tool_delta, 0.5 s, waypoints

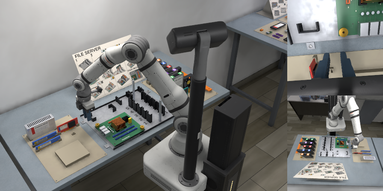R -310 1123 1336, 1 100 0, 62 0 -79, 21. Base. Camera 1208, -1 59 80, 100 1 0

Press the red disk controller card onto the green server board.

R397437498500499500500 B500500500
